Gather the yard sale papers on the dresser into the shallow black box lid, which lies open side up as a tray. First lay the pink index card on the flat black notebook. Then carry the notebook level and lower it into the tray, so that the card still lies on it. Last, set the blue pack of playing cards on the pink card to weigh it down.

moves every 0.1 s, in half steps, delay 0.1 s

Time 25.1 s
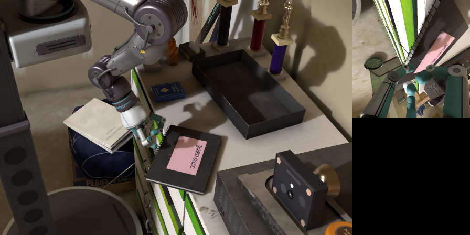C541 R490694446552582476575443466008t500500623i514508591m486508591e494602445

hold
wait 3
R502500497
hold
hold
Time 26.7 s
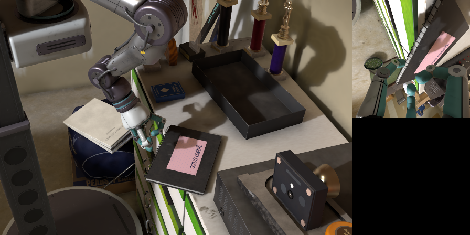C541 R490694445552582476575443466022t500479626i514508591m486508591e494602445

Rt500494499
Rt500499499
Rt500501499
Rt500503498
R500502500500500497500
R503514500496500489500t500503498
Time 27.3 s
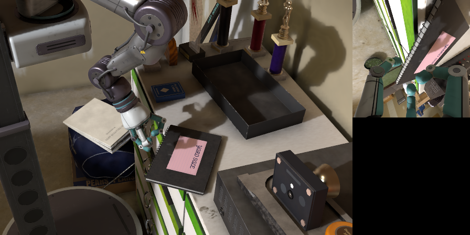C541 R490694445552582476575443466025t500473624i514508591m486508591e494602445

R506530499492500481500t500503498
R511536496490500477500t500503498
R518534493490500477500t500503498
R522522491494500485500t500503498
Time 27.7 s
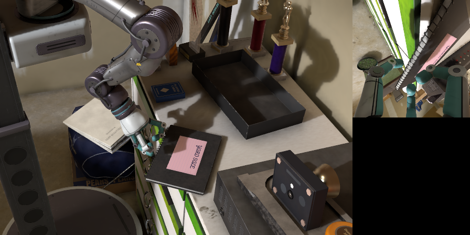C541 R492699445561574472567433469023t500477622i514508591m486508591e491613446

R524508488t500503497
R524502488t500503497
R523502490502500501500
R519502492t500501500
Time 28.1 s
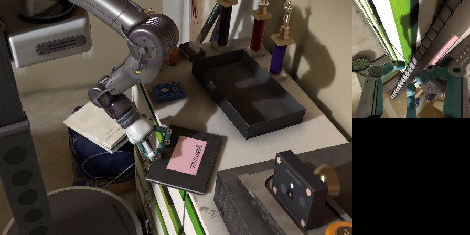C541 R497702442565569470563428471020t500482618i514508591m486508591e490616446

R514500495500500503500
R507500498
Rt500499501
hold
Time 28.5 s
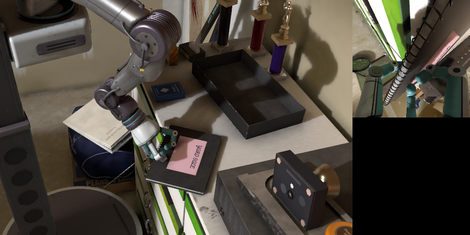C541 R500702441565570470564429470019t500482618i514508591m486508591e491613446

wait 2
Rt500510499
Rt500514498
Rt500519491
Rt500519486
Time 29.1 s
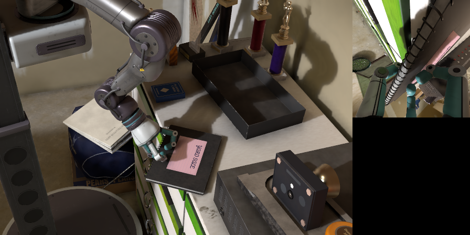C541 R500702441565570470564429470013t500492618i514508591m486508591e491613446

Rt500518486
Rt500517487
R500498500t500517487i500500501
Rt500517487
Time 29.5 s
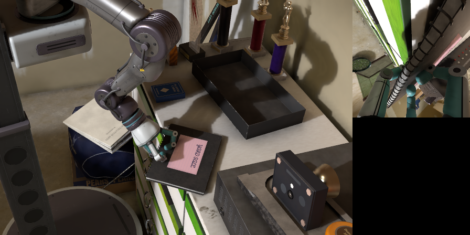C541 R500702441564571470564429470008t500500615i514508590m486508590e491613446

hold
hold
hold
hold
R499498502
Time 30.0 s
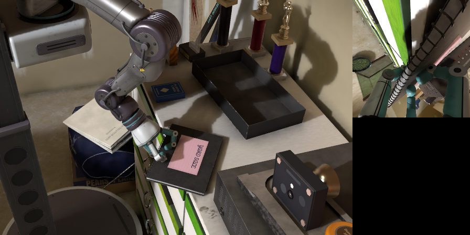C541 R500702441564571470564429470010t500501616i514508590m485508590e491613446

hold
R499498502
R499498502
hold
R499496502
R499486502498500496500
R499474502496500492500
R502462501496500489500
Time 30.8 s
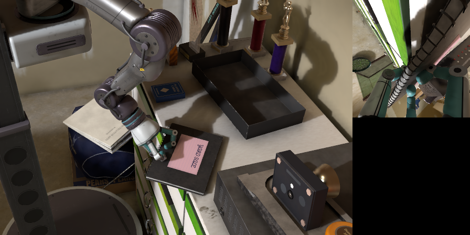C541 R500701441565570470563428471010t500501616i514508590m485508590e491613446

R505452504496498489500
R517446508497496490500
R527446510499494494500
R534448518500490497500
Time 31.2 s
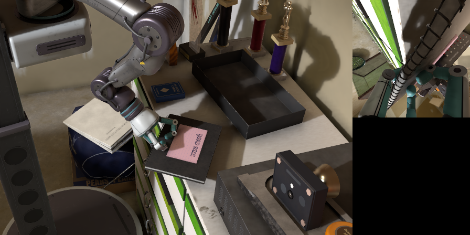C541 R501692442570565469559424473009t500501617i514508590m486508589e493608446

R535448526498486499500
R537454540500482500500
R539460554500478500500
R538464563501476498500
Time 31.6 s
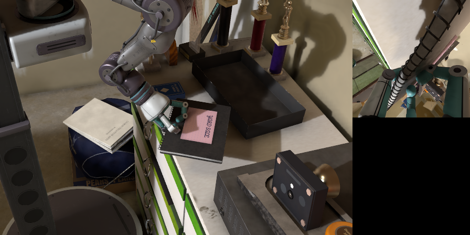C541 R509681447572565476561424479009t500501616i514508590m486508589e498596452

R539464564500476497500
R540466567501476498500
R543470570501476498500
R543474572501476498500
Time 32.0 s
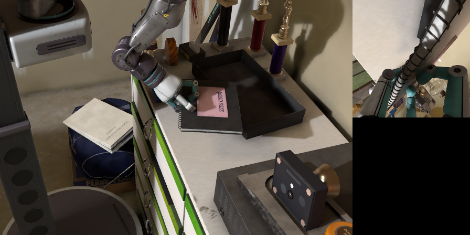C541 R517674461576564488564424490009t500501616i514508590m486508589e501586464

R544478575501476498500
R545480576501478498500
R547482578500478500500
R547482578500478500500
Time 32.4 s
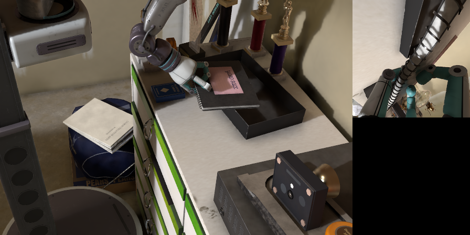C541 R527670476577564501564423501009t500501616i514508590m486508589e501578477

R544482578501480498500
R544482578501482498500
R545482576501482498500
R545482576501484498500
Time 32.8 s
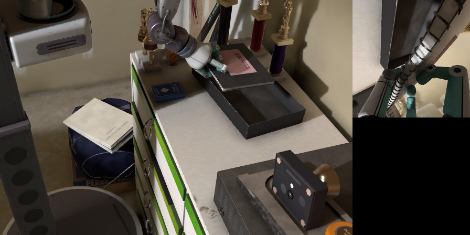C541 R538666493576564513563423511009t500501616i514508590m486508589e499572487

R544482575500484500500
R536484562500488500500
R525486546501492498500
R512492527
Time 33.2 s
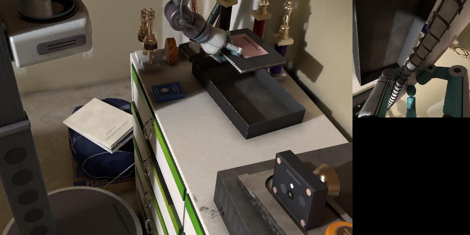C541 R547663508574565520562424518009t500501616i514508590m486508589e497570495

R503496510501498498500
hold
hold
hold
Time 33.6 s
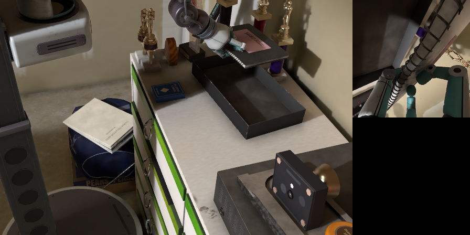C541 R549663512573564522561423519009t500501616i514508590m486508589e496569496

hold
R498498496
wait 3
R497502498
R497514498e500514500
R498528499e500530500
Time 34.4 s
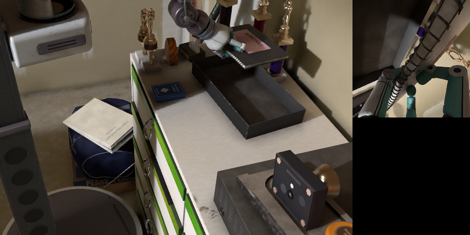C541 R549663512573564522561423519009t500501616i514508590m486508589e496570496

R498542499e500544500
R498548499e502550501
R498544499e500546500
R498540499e500542500
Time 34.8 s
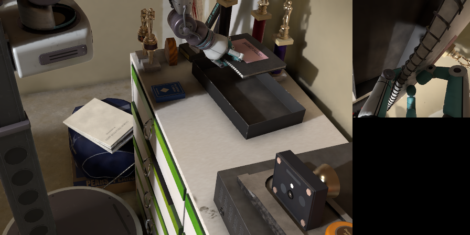C541 R549672511573564522561423519009t500501616i514508590m486508589e496579496

R498540499e500542500
R498538499e500540500
R498536499e500538500
R498528499e498530499
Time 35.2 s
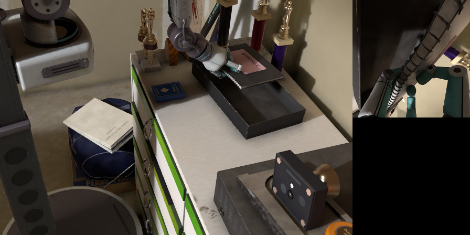C541 R549681512573564522561423519009t500501616i514508590m486508589e497588496

R500514497e496516499
hold
R498496499
hold
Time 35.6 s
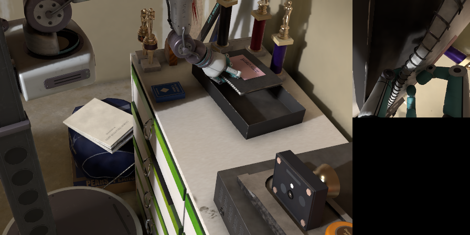C541 R549685511573564522561423519009t500501616i514508590m486508589e496592496

hold
R503506500502500501500
R506514502499500504500
R507522500497500510500
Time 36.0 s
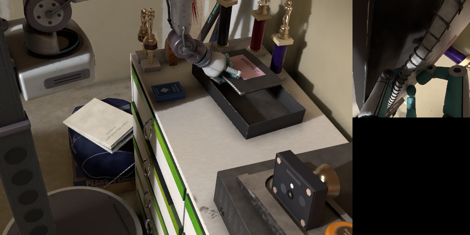C541 R549686512573564522562423519009t500501616i514508590m486508589e496593496

R509522502496500515500
R507520500497500518500
R504520501496500519500
R504518501496500519500
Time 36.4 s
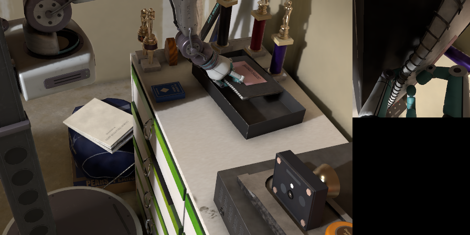C541 R551691512566572520569431521009t500501616i514508590m486508589e497595496

R502514501495500516500
R500512500494500518500
R500510500496500519500
R500504500496500519500
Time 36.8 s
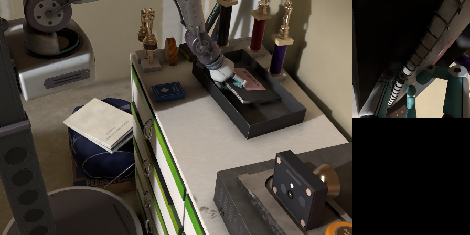C541 R552695512555582517578442524009t500501616i514508590m486508589e497596496

R500500500495500516500
R500498500497500510500
hold
hold
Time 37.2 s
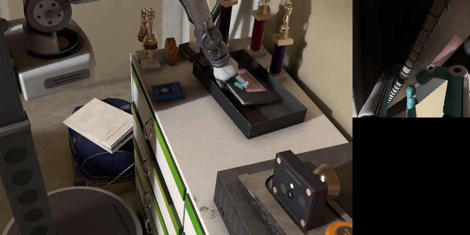C541 R552696512546588514584452525010t500502616i514508589m486508589e497597496

hold
Rt500509492i500500501m500500502
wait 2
Rt500496501
hold
Rt500496501m500500501
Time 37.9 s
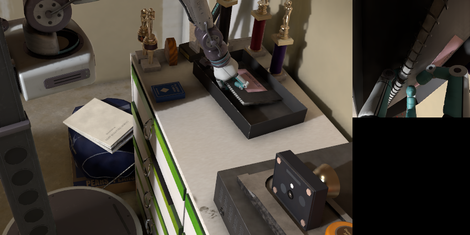C541 R552696512546588514584452525009t500501616i514508589m486508589e497597496

Rt500496501
Rt500496501
Rt500496501
Rt500496501
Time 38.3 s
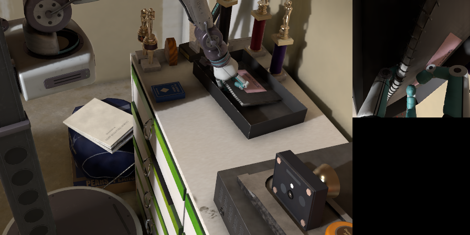C541 R552696512546588514584452525013t500494618i514508590m486508590e497597496

Rt500496500
Rt500496500
Rt500496500
Rt500496500
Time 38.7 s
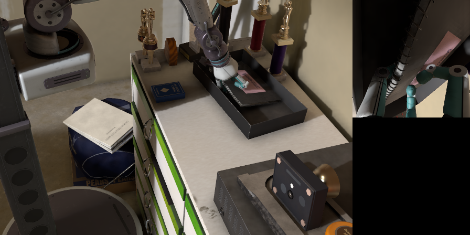C541 R552696512546588514584452525016t500489619i514508590m486508590e497597496

Rt500496500
Rt500496500
Rt500496500
Rt500496500
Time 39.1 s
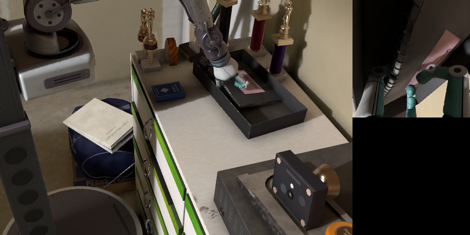C541 R552696512546588514584452525020t500484619i514508590m486508590e497597496

Rt500496500
Rt500496500
R500498497499500504500t500496500
R501498498497500510500t500496500
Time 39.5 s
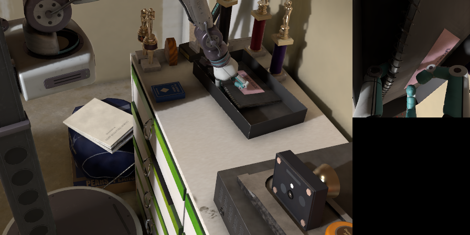C541 R552696512546588514584452525023t500478620i514508590m486508590e497597496

R504496501495498516500t500496500
R506496499493498520500t500496499
R506496499493500520500t500498499
R506494499495500516500t500502499
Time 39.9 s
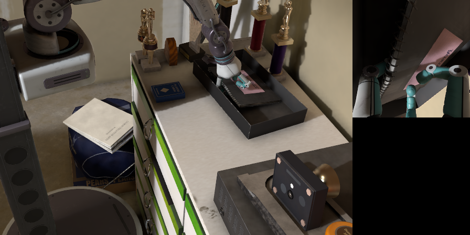C541 R552696513536593511588462527027t500473619i514508590m486508590e497598496

R503494500497500510500t500507498
Rt500508498
Rt500508498
Rt500508498
